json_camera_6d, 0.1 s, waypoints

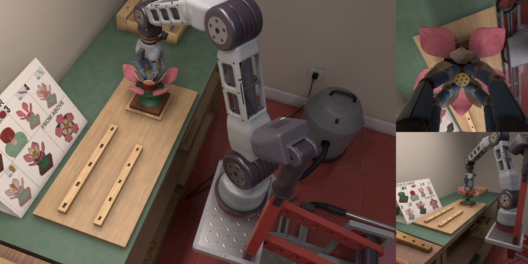R -173 -212 1389, -10 62 78, 82 49 -29, 6, tips 19 -11 146, 18 11 146, -18 9 146, -18 -9 145. Base. Camera 1147, 9 -62 -78
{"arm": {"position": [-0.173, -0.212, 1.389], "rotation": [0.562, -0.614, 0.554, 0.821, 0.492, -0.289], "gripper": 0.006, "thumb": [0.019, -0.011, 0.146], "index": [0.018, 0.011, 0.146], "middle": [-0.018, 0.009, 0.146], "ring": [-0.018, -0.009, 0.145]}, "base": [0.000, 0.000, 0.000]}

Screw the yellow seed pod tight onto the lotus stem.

{"arm": {"position": [-0.173, -0.212, 1.389], "rotation": [0.564, -0.613, 0.553, 0.820, 0.493, -0.289], "gripper": 0.000, "thumb": [0.019, -0.009, 0.145], "index": [0.018, 0.009, 0.145], "middle": [-0.018, 0.006, 0.144], "ring": [-0.018, -0.006, 0.145]}, "base": [0.000, 0.000, 0.001]}
